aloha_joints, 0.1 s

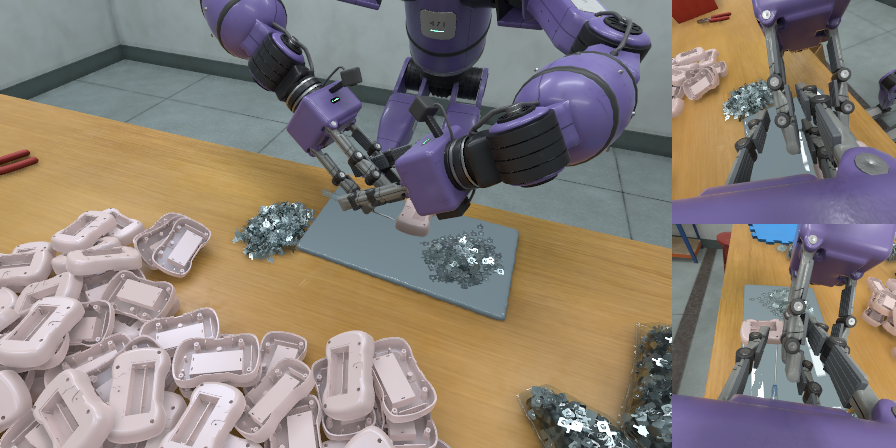R joints 128 64 -103 92 -25 21 -65, 715 57 824, 22 81 -54, 96 -28 -2, 44. L joints 109 50 -61 48 -46 84 -86, 749 36 824, -20 -79 -58, -97 23 1, 45. Torso joints 238. Camera 1264 194 1193, -73 -28 -63, -37 93 2
[1.906, 0.876, -1.063, 0.831, -0.809, 1.465, -1.501, 0.35, 2.239, 1.118, -1.791, 1.613, -0.433, 0.371, -1.133, 0.35, 0.238]

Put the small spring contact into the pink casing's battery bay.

[1.868, 0.902, -1.030, 0.865, -0.771, 1.436, -1.506, 0.35, 2.315, 1.095, -1.862, 1.610, -0.457, 0.397, -1.071, 0.34, 0.238]
